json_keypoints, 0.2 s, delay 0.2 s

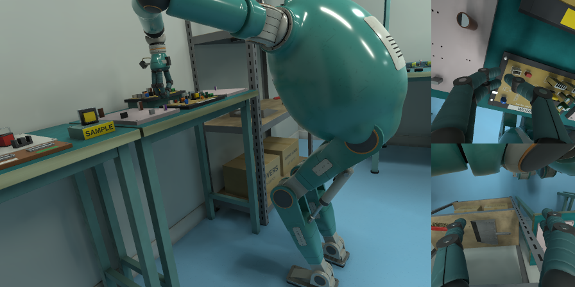R 220 -283 1035, 1 -1 -100, 0 100 -1, 126, tips 0 -75 146, 12 74 147, -12 74 147. L 458 336 856, 0 0 -100, 29 -96 1, 4, tips 0 10 143, 12 -12 145, -12 -10 145. Base. Camera -321 1001 949, 62 -73 -29, -78 -61 -12
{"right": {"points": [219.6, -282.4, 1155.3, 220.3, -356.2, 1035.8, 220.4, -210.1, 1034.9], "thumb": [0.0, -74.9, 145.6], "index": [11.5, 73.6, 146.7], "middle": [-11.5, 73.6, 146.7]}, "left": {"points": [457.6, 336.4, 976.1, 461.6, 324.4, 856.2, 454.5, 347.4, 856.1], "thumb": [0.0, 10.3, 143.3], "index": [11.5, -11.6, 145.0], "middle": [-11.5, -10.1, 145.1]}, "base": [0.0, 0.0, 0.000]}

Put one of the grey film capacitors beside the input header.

{"right": {"points": [219.2, -281.9, 1155.8, 220.0, -355.7, 1036.2, 220.1, -209.6, 1035.3]}, "left": {"points": [414.0, 421.4, 983.0, 427.1, 409.1, 863.1, 402.7, 432.6, 862.8], "thumb": [0.0, 16.0, 145.3], "index": [11.5, -14.8, 146.4], "middle": [-11.5, -15.3, 146.4]}, "base": [0.0, -0.1, 0.000]}
